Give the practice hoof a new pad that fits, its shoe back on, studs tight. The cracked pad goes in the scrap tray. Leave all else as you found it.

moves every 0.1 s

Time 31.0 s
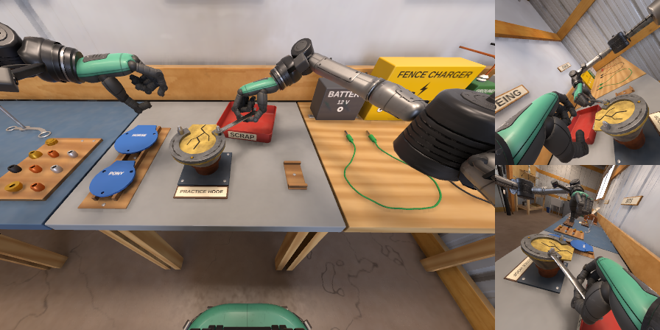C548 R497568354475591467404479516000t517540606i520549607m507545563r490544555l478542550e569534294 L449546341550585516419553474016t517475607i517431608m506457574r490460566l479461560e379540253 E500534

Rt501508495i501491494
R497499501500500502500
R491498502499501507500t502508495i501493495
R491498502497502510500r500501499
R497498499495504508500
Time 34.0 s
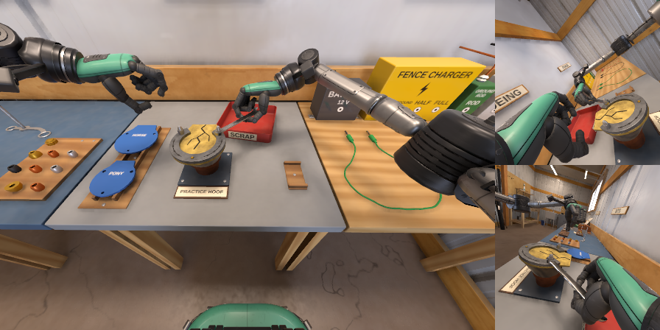C548 R496567352459584465409465521000t517539607i520548608m507545562r490544555l478542551e573541292 L449547341551585516419553474016t517475607i517431608m506457574r490460566l479461560e379540253 E500534

R501498500496500507500t503514491i503488490
R498498502490496500500t503516490i503487489m500500501
R497497502488495496500
R497498503489496496500t503517489i503485488
R498498502490496496500i503486488
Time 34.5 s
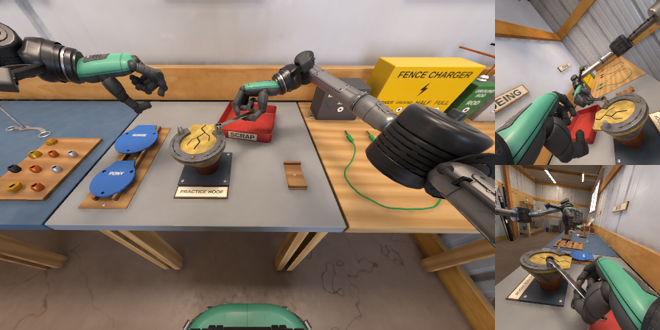C548 R495566353462578451408469522000t517540607i520548608m507545563r490544555l478542550e561540294 L449547341550585516419553474016t517475607i517431608m506457574r490460566l479461560e379540253 E500534

R499499499493498500500t503516490i503487489
R501498496498502505500t503517489i503485487
R505499496501504509500t501506497i500498497m500499501r500499502l501499502
R505496497501503510500t501505497m500499503r500498503l501499503
R500496499499501510500t502506497m500499504r500498504l501499503
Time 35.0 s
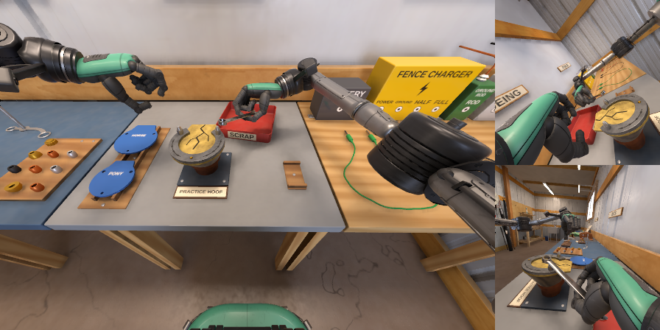C548 R495565352453572449412460525000t517540607i519550608m507544565r490542558l479541553e563543294 L449547341550585516419553474016t517475607i517431608m506457574r490460566l479461560e379540253 E500534

R497497500498499507500t502511494i502492494m500500502r500500502l500500501
R498500500t502512493i502490493m500501499r500501499l500501499
Rt502509495i502492495m500501498
Rm500501498r499501498l500501498
Rt502511494i502491494m500500498
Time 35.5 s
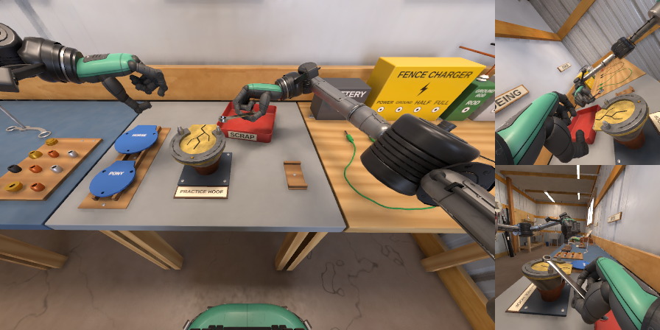C548 R495565352450569447414456524000t517541606i519550608m507545564r490543557l478542552e561543294 L449547341550585516419553474016t517475607i517431608m506457574r490460566l479461560e379540253 E500534

Rt503513492i503489492
Rt503514491i503488491r500500499
R499498500t503516490i503486490
Rt504518488i504485488
Ri504484488
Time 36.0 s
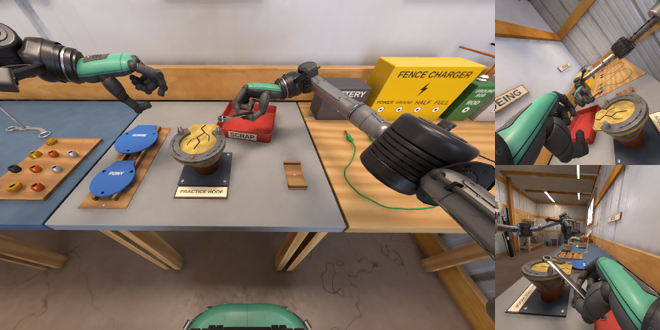C548 R495564352450569447414456525000t517541606i519550608m507545563r490543556l478542551e561543294 L449547341551585516419553474016t517475607i517431608m506457574r490460566l479461560e379540253 E500534

hold
Ri504485488
R501499499501500499500t503517489i503485489
R502496499503501496500t504517488
R503493499505503491500
R503490499508503487500t503516489i503486489
R503489498509504485500
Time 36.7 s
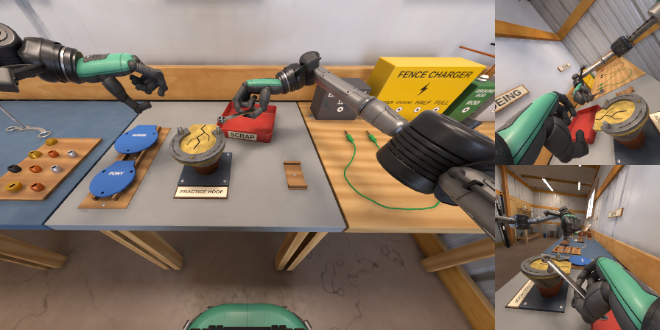C548 R496563352457578454410464524000t517541606i520550608m507545563r490543556l478542551e567541293 L449547341551585516419553474016t517475607i517431608m506457574r490460566l479461560e379540253 E500534

R504489497508506486500m500500501
R507491494506510488500
R509493491504514492500
R511495488501517496500
R511497486500519498500
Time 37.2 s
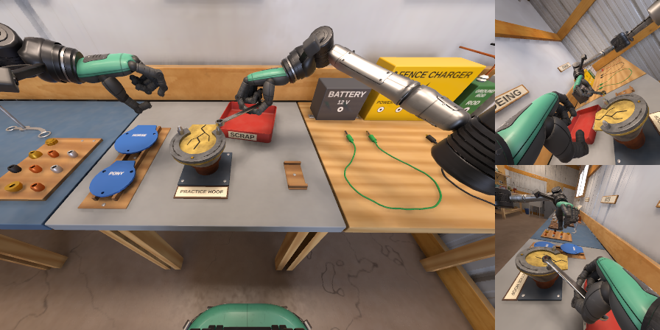C548 R499560350466588468410478537000t517541606i519550608m507545564r490543556l478542551e585537288 L449547341551585516419553474016t517475607i517431608m506457574r490460566l479461560e379540253 E500534

R509498484499519499500
R507498484499519500500
R507499484499519500500
R506500483499519500500
R505499482500519500500
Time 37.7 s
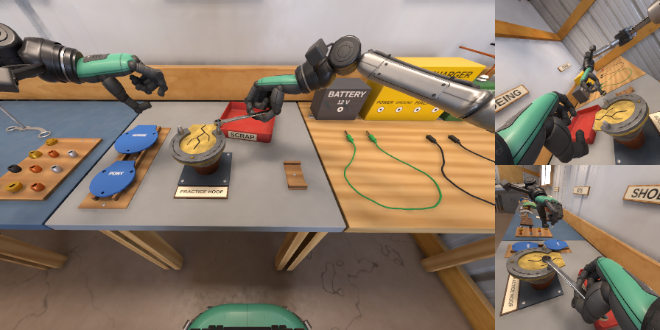C548 R504559342457588482429480568000t517541606i519550608m507545564r490543556l478542551e603534278 L449547341551585516419553474016t517475607i517431608m506457574r490460566l479461560e379540253 E500534

R504499482500519500500
R502499482499519500500
R501499482499519500500e514484484
R500499482499519500500
R499499483499519500500
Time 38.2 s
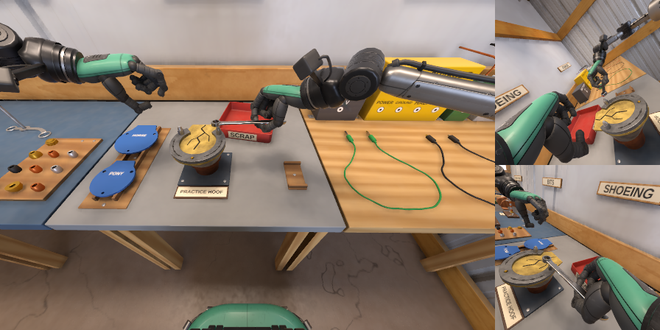C548 R505559334454588496453480586000t517541606i519550608m507545564r490543556l478542551e611527269 L449547341551585516419553474016t517475607i517431608m506457574r490460566l479461560e379540253 E500534

R498500483499519500500
R496500483499519500500
R496499483499520500500
R494499484499520500500
R492499485500520500500e487492514
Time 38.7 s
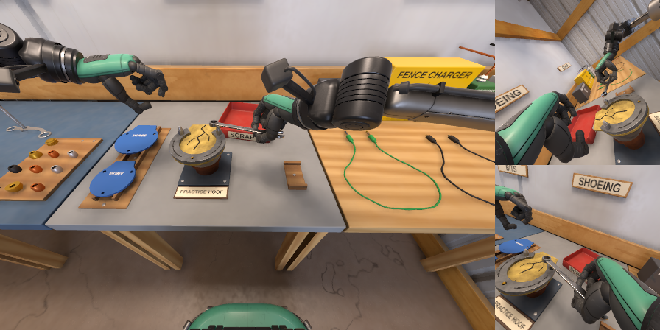C548 R503559326455588512488481597000t517541606i519550608m507545564r490543556l478542551e610526270 L449547341551585516419553474016t517475607i517431608m506457574r490460566l479461560e379540253 E500534

R491499485500519500500
R491499485499519500500
R490500486499520500500
R489500487499520499500
R488499487499519499500
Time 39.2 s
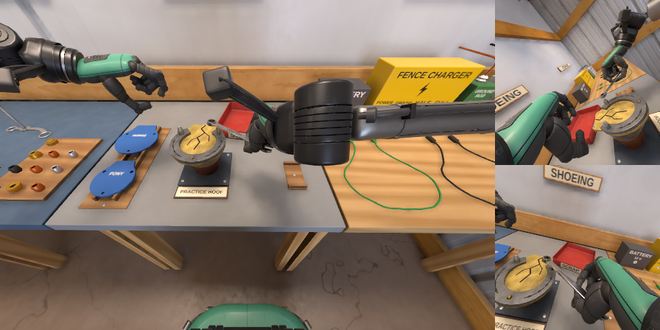C548 R499559319461588527522481596000t517541606i519550608m507545564r490543556l478542551e598522280 L449547341550585516419553474016t517475607i517431608m506457574r490460566l479461560e379540253 E500534

R487499488499519499500e458490523
R487499489500520500500e456491521
R486500490500520500500e453491518
R485500490499519500500e453487513
R485499491499518499500e454482508
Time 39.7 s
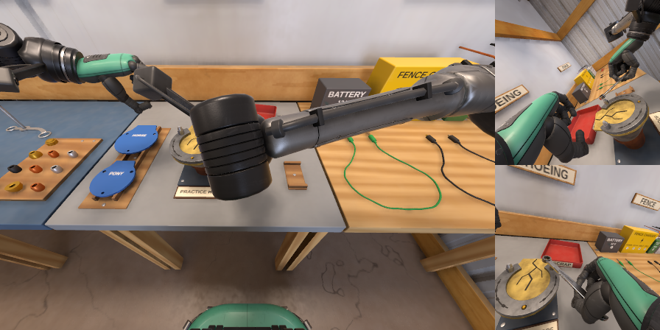C548 R493559314471588537551482584000t517541606i519550608m507545564r490543556l478542551e575516290 L449547341550585516419553474016t517475607i517431608m506457574r490460566l479461560e379540253 E500534

R487499492500517499500e458479503
R489499494500514499500e468483501
R494499497e481490499
hold
hold
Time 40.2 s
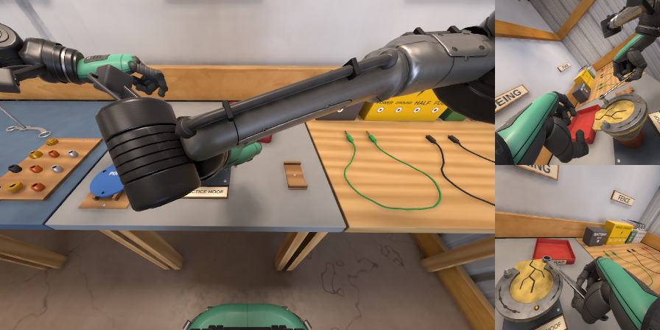C548 R488559311481589542568481571000t517541606i519550608m507545564r490543556l478542551e562510291 L449547341551585516419553474016t517475607i517431608m506457574r490460566l479461560e380540253 E500534

R501499500500500501500
hold
hold
R506504501501499497500e502493497
R513508503502499494500e503485494
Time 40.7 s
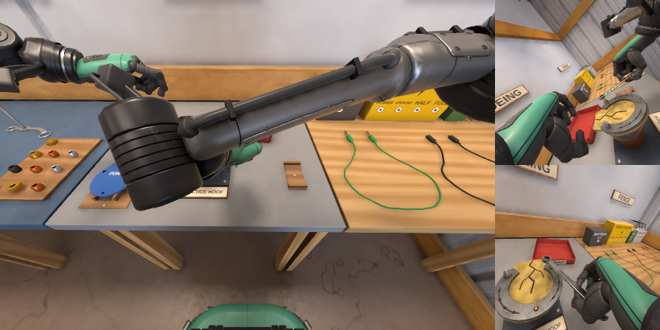C548 R489559312481589542568480571000t517541606i519550608m507545564r490543556l478542551e562509290 L449547341551585516419553474016t517475607i517431608m506457574r490460566l479461560e379540253 E500534

R512510503500499494500e502488495
R507510501497499496500
R503510501495500498500
R501509501494500499500
R499505498495501495500t503515490i503487490e492495499
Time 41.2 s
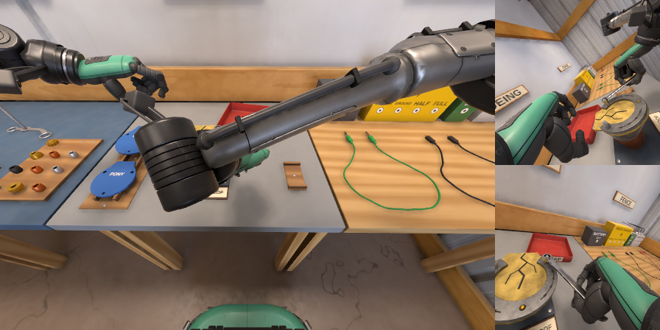C548 R493565313487592538565479573000t517541606i519550608m507545564r490543556l478542551e564508290 L449547341551585516419553474016t517475607i517431608m506457574r490460566l479461560e379540253 E500534

R498501497497502492500t503513492i503488492m500500499e481485495
R496499499497503497500t503514491i503488491
R496500501496504505500t503513492i503488492
R498501499496505510500t502509494i502492494
R499500497497506510500t502508496i501493496
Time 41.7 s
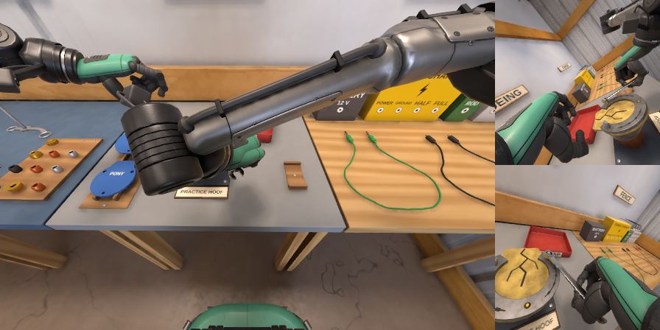C548 R492566312488594532570485570000t517541606i519550608m507545563r490543556l478542551e561506289 L449547341551585516419553474016t517475607i517431608m506457574r490460566l479461560e379540253 E500534

R497500498499504503500t502508495
R495500500502503494500t502510494i501491494e483489497
R496499499503502489500t501506496i497496497m500500501e473478491
R497498496503502490500r500500501e474477489
R497499498501503498500t503507496i501494496l501499501e485484491
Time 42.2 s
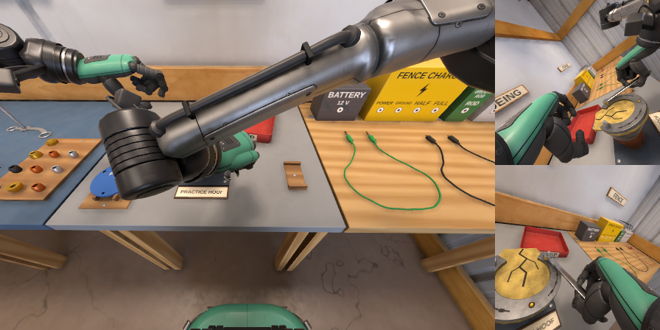C548 R490566311497594535572478566000t516541606i519550608m507545563r490543556l478542551e553500287 L449547341551585516419553474016t517475607i517431608m506457574r490460566l479461560e380540253 E500534

R498500501499504506500t503509495i502493495
R503501502497499509500r500500499
R507502500498494507500m500500499l500501499
R507502501500492500500
R504502502502494494500i502491495
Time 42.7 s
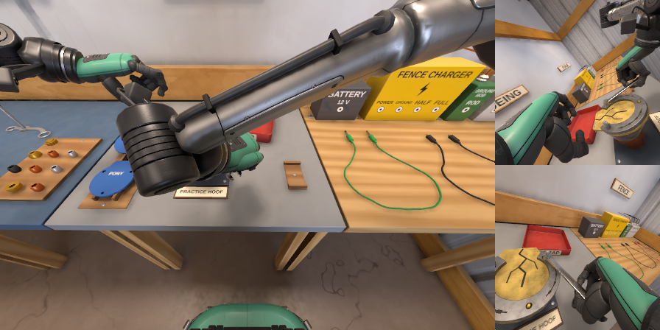C548 R491567311488594533571485569000t516541606i519551608m507545563r490543556l478542551e558499286 L449547341550585516419553474016t517475607i517431608m506457574r490460566l479461560e379540253 E500534

R499500501501499495500t503511493i502490493
R497500498500504500500t504513492i503488492
R497500498t503512493i502489493
Rt503508495i502492495
Ri502493495
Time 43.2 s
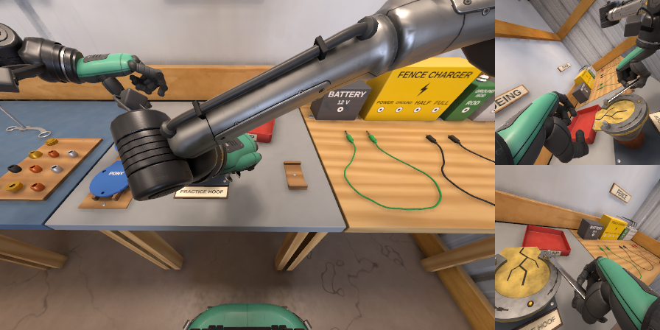C548 R491567312491594533572483567000t516541606i519550608m507545563r490543556l478542551e556499286 L449547341551585516419553474016t517475607i517431608m506457574r490460566l479461560e379540253 E500534

hold
Rt503511494i502491494
Rt503509495i502492495
R502500500501497501500
R504501501503490502500e515495497
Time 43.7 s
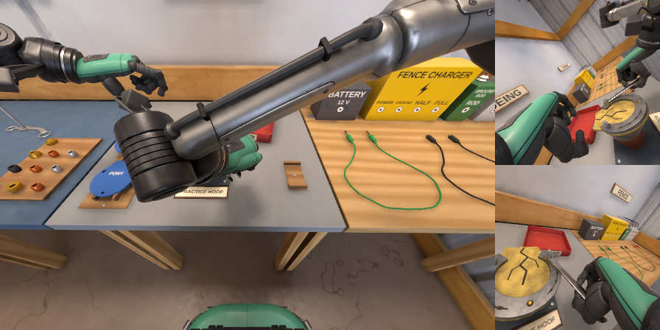C548 R491567312489593534570483569000t516541606i519550608m507545563r490543556l478542551e557499286 L449547341551585516419553474016t517475607i517431608m506457574r490460566l479461560e379540253 E500534

R506502502504484503500t503510494e524494495
R507502502505482503500t503509495
R509503503504482502500i502489494
R512500506502481501500i502492495
R514500508500480500500i502490494
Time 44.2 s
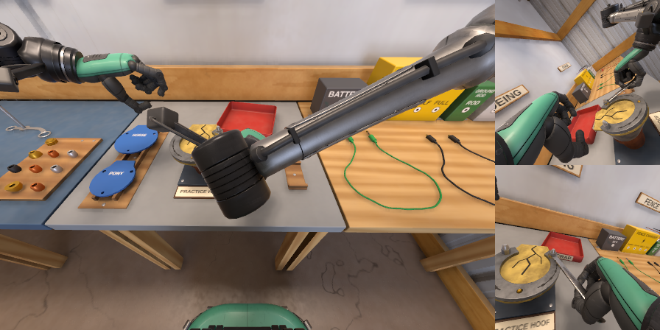C548 R495568314475591533545480587000t516541607i519550608m507545563r490543556l478542551e572497283 L449547341551585516419553474016t517475607i517431608m506457574r490460566l479461560e379540253 E500534

R515499510500480500500t502507496i501495496e545504486
R514500511500480500500t503509495i502490494e544506484
R513499512501480500500t502507496i501494496m500500501e542507482
R513499513501480500500r500500501e539511481
R512499514500481501500t503509495i502490494l501499501e538511480
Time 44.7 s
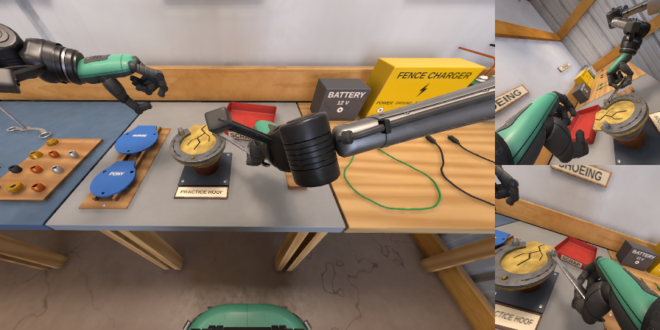C548 R501568320466591523511480597000t516541607i519550608m507545563r490543556l478542551e593501275 L449547341551585516419553474016t517475607i517431608m506457574r490460566l479461560e379540253 E500534

R511500514500481501500i502493495e532512481
R509499515501480501500t503510494i502492494
R508499515500480500500t503511493i502491493
R507499516500480500500t504516489i504484488
R506499517500480500500t504518488i504483487
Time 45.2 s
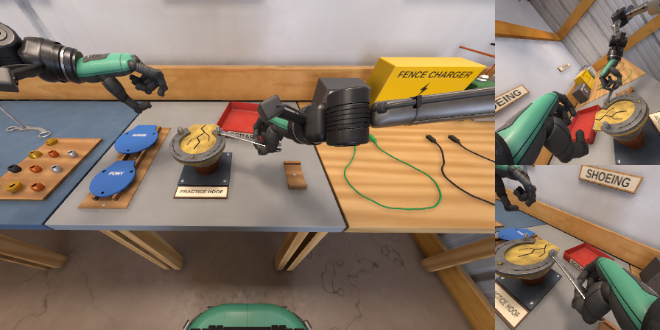C548 R505568327460591509477480595000t516541606i519550608m507545564r490543557l479541552e606506267 L449547341551585516419553474016t517475607i517431608m506457574r490460566l479461560e379540253 E500534

R505499517500480500500i504482486e505504497
R503499517501481500500r500500499e502507502
R502499517501482501500t504517489i504483487e500508505
R501499517501482500500t503514491i503486489m500500499l500501499e500517509
R500499518501481500500t503510494i502489493m500501499r500501499e499529514
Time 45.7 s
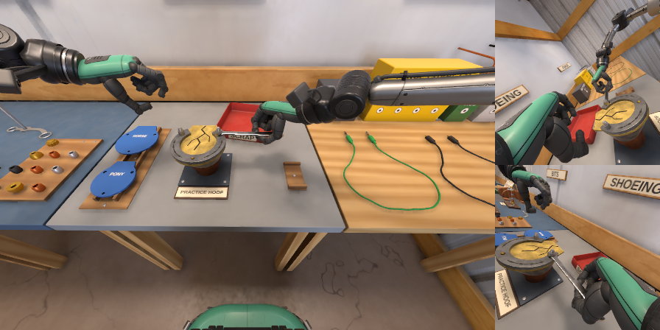C548 R506569335459591497450480584000t516541607i519550608m507545563r490543556l478541551e606510269 L449547341551585516419553474016t517475607i517431608m506457574r490460566l479461560e379540253 E500534

R499500517500480500500t502505497i501496497m499500500r499500500l500500501
R498500517501480500500m500500502r500499501
R496499516501479500500t502506497r500499502
R494499516501479500500t503510494i502489493r500500501
R493499516500480501500t503512493i502488492m500500499r500501500
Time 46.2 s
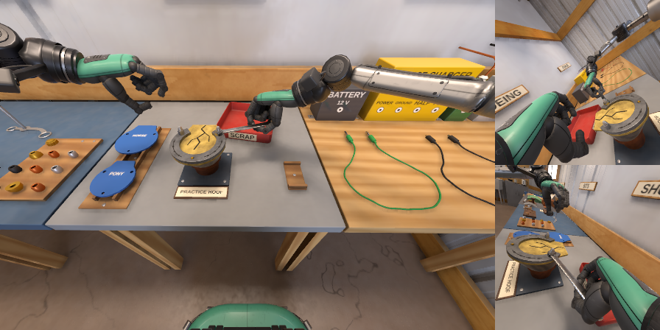C548 R504568344463591482421480559000t516540607i520550608m507545565r490542557l478541552e601526278 L449547341550585516419553474016t517475607i517431608m506457574r490460566l479461560e379540253 E500534

R492500515500480501500t503514491i503486490r500501499l500500499
R492500515501480500500t504516490i504485488
R491500515501480500500t504517489i504483487m500500499r500500499e462507521
R489499514501481500500t504519487i504482485
R488499513501481500500
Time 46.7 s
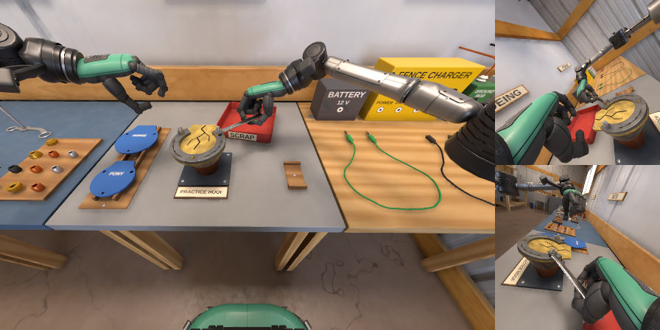C548 R500568350470591471407479531000t516540607i519549608m507545563r490543556l478541551e583532289 L449547341550585516419553474016t517475607i517431608m506457574r490460566l479461560e379540253 E500534

R489499511500483500500
R494500505500490500500
Rt504518488i504483486r500500499
Rt502507496i501495496
Rt503509495i502490494
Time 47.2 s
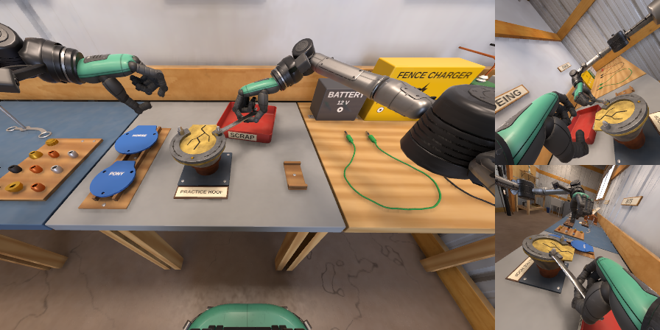C548 R497568353475591467404479516000t516540606i520550608m507545563r490543556l478541551e570533293 L449547341550585516419553474016t517475607i517431608m506457574r490460566l479461560e379540253 E500534

hold
hold
R497499500498500502500i502491493
R495498500495499504500t502504498i500498498m500500501r500500501l501500501
R496499499494501505500m500499503r500499503l501499502e493511501
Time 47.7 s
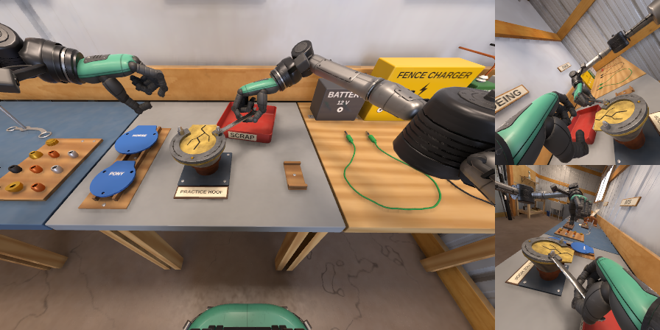C548 R496568353472589463404476516000t516540607i519550608m507545563r490543556l478541552e568534294 L449547341550585516419553474016t517475607i517431608m506457574r490460566l479461560e379540253 E500534

R500498497495504505500t502506497i501497497m500499504l501499503e508513499
R503498497499505509500t503510494i503489493m500500501l500500501
R503497497503504513500t503512493i503487491m500501499r500500499l500501499
R501498499499500508500t503514491i503486490m500501498r500501498
R498498501491497500500m500501498l500501498
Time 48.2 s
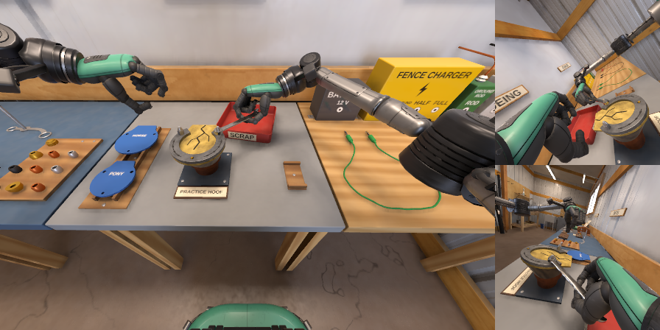C548 R496567352459583462409465521000t516540607i519550608m507545564r490543557l478541552e574540292 L449547341550585516419553474016t517475607i517431608m506457574r490460566l479461560e379540253 E500534

R496498503486495494500t503516490i503485488
R497499502485496493500t503515490i503486489r499500499
R499498500489498496500t503517489i503484488
R501497498496501504500t504518488i504483486
R503497497502504510500t503511494i502492494
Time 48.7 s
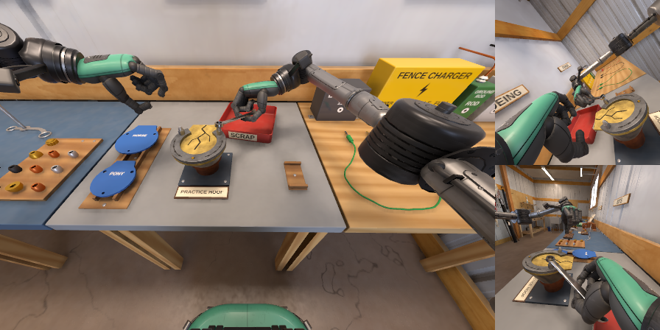C548 R496566352463576447407471524000t516540607i520549608m507545563r489543556l478542551e558538295 L449547341551585516419553474016t517475607i517431608m506457574r490460566l479461560e380540253 E500534

R504497498502503511500t503515491i503486489m500500499r500500499e529519495
R501497500501501510500t504517489i504485488
R498499500499499507500t503514491i503487490
Rt503516490i503485488
Rt504517489i504484487
